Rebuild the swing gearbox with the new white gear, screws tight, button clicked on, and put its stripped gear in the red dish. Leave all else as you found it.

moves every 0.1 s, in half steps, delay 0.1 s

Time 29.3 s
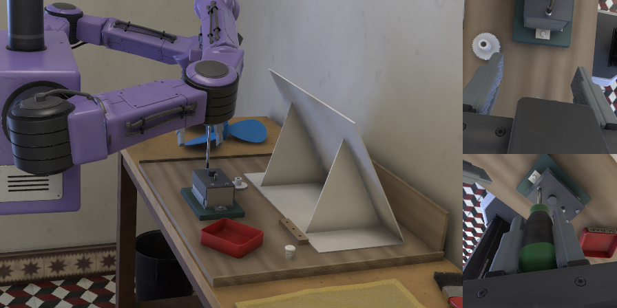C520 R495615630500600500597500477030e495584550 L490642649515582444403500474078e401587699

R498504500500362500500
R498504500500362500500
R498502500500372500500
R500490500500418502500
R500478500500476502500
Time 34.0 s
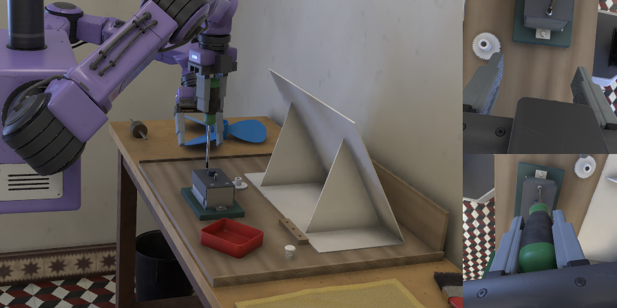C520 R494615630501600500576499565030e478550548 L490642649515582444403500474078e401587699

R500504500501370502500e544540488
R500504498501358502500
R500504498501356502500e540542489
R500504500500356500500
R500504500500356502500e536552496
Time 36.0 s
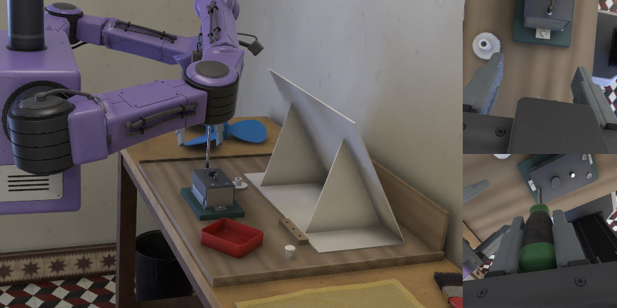C520 R495615630500600500520500402030e495584549 L490642649515582444403500474078e401587699

R500504500500356502500e500502500
R500504502500356500500e500504500
R500504500500356500500e500502498
R500504500500356500500e500504498
R500504500500356500500
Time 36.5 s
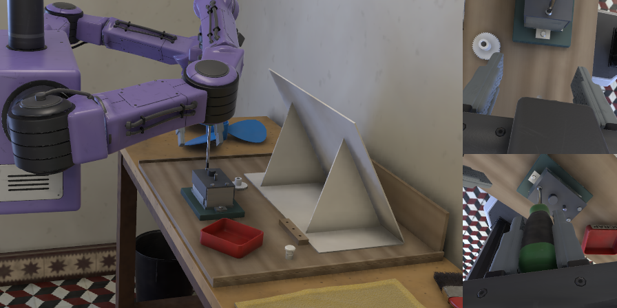C520 R494615630501600500596499472030e495583550 L490642649515582444403500474078e401587699

R500504500500356500500
R500504500500356500500
R500502500500366500500
R500490500500414500500
R500478500502476500500
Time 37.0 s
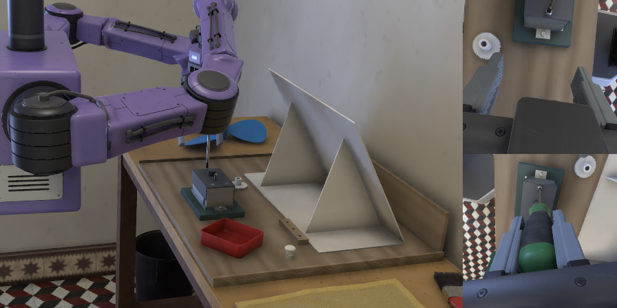C520 R494615630501600500572500569030e494588551 L490642649515582444403500474078e401587699

R500474500502548500500e500468498
R500484500500600500500e500460490
R500494498500630502500e502454490
R502498499500640500500
R502498499500640500500e499448485
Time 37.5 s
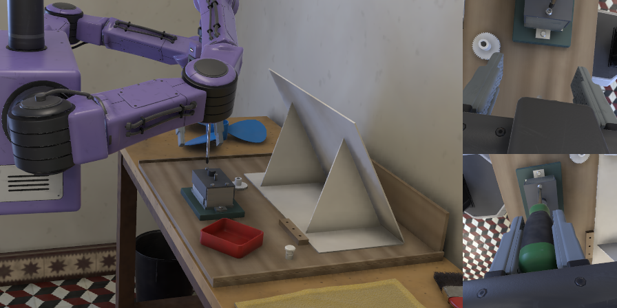C520 R494612630500600500596500526030e494583550 L490642649515582444403500474078e401587699

R500500498500640500500
R500498498502640500500e495452487
R500498500500640500500
R500498500500642500500e487454493
R500498500500642500500
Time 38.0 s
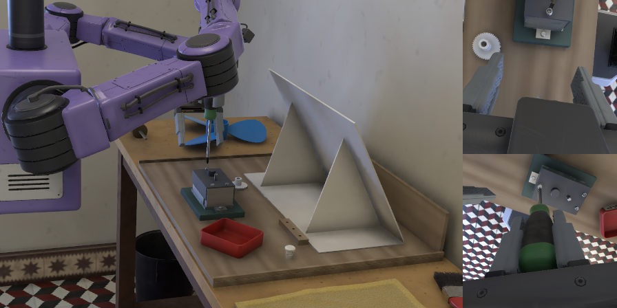C520 R495612630500600500570500428030e493572547 L490642649515582444403500474078e401587699

R500498498500642500500
R500500498500640500500e479454493
R500498498500640502500e482466498
R499500498500640500500
R499498498500642500500e478464499
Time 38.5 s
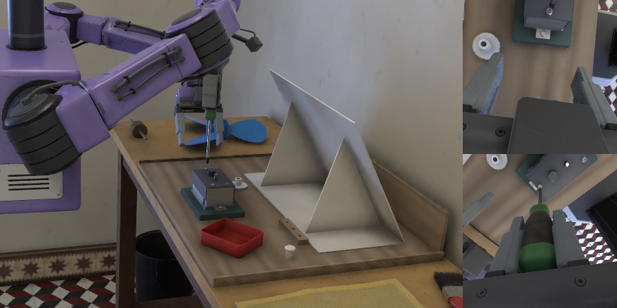C520 R495612630500600500471500404030e489562546 L490642649515582444403500474078e401587699

R498500500500640500500
R498498500500640502500
R498498500500640502500e466462506
R500498500500642500500
R500498500500642500500e468470505
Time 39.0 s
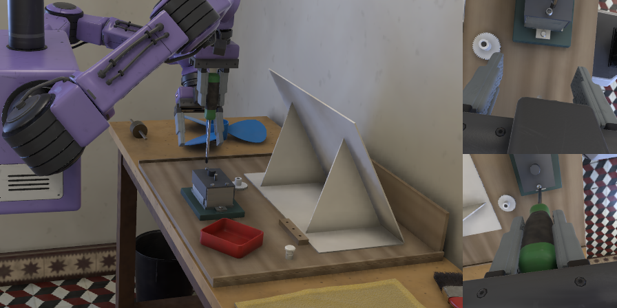C520 R494612630499600500402499480030e483553547 L490642649515582444403500474078e401587699

R500500500500640500500e478480505
R498500500500640500500e491492502
R498502500500640500500e498498500
R500502500500642500500e500500500
R500502500500642500500e500500500
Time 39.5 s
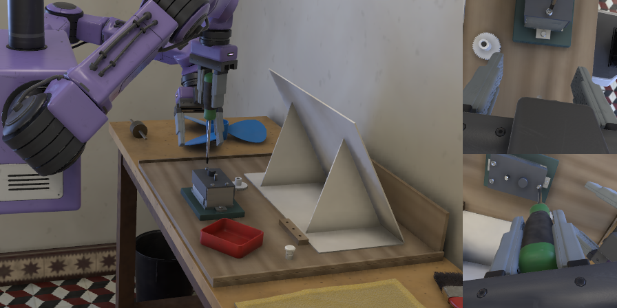C520 R494612630500600501435500576030e478549548 L490642649515582444403500474078e401587699

R500502500500642502500e504504501
R500502500500640500500e504504499
R500502500500640500500e502504499
R500500500500640500500e498498501
R500502500500634500500e500502500
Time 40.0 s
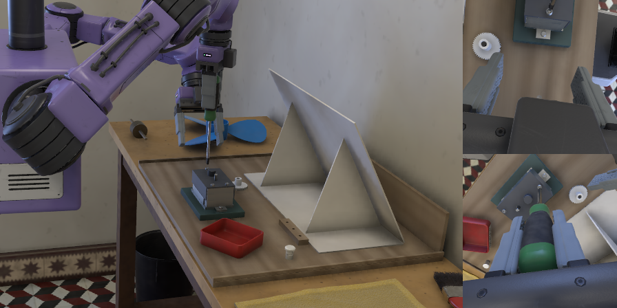C520 R494613630500600500535500594030e479550548 L490642649515582444403500474078e401587699

R500500500500594500500
R500500500500548500500
hold
hold
hold
